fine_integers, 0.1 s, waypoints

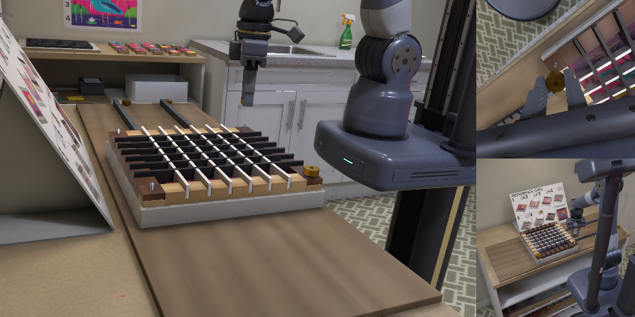R 386 0 130, -1 0 -100, 27 96 0, 24. Base. Camera 740 858 329, -35 -87 -34, -94 34 9
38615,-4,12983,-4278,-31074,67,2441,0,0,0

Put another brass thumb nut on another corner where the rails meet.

38615,-4,8983,-4499,-31023,107,0,61,-49,0
